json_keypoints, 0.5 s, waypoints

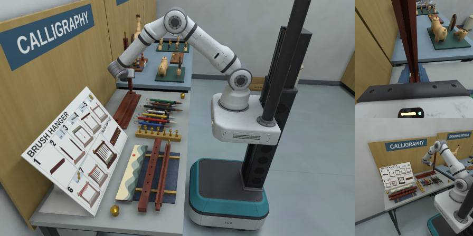R 665 -164 151, 1 -86 -50, -100 -1 1, 21. Base. Camera 285 1047 687, 6 -83 -56, -100 -8 2
{"arm": {"points": [664.0, -60.5, 211.1, 685.6, -163.9, 150.5, 644.3, -164.4, 150.7]}, "base": [0.0, 0.0, 0.000]}

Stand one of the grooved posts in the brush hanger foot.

{"arm": {"points": [665.1, -59.9, 200.6, 676.5, -163.3, 140.0, 656.5, -163.6, 140.1]}, "base": [0.1, 0.0, 0.000]}
